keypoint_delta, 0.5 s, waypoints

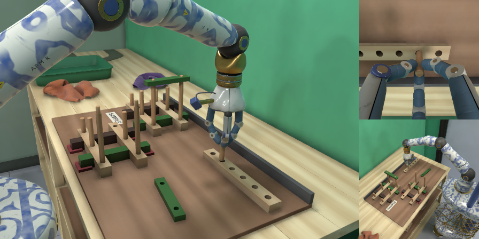R 120 379 741, 0 100 0, 3 0 100, 7, tips 0 -11 145, 10 6 146, -10 5 146. Base. Camera 472, 1 40 92, 100 -2 0

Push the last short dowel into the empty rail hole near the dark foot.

R429452544499501483500501515t500524484i470483475m530483473 B500500500
